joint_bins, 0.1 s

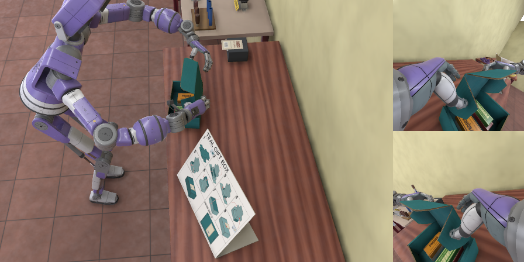R joints 82 47 -61 78 125 -38 -6, 607 -108 965, -12 81 -57, 95 26 17, 59, tips 13 10 124, 21 84 125, 4 84 125, -13 84 122. L joints 89 46 -71 71 139 -41 -17, 613 113 966, -17 -81 -56, -93 32 -17, 60, tips 14 -9 124, 21 -84 125, 4 -84 125, -12 -85 121. Torso joints 426. Base. Camera 692 -1403 2399, -4 62 -79, 100 4 -2

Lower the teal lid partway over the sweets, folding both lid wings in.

128 128 128 129 127 130 128 160 129 127 128 128 128 128 128 128 128 128 128 128 128 128 128 128 128 128 128 159 128 128 128 128 128 128 128 128 128 128 128 128 128 128 128 128
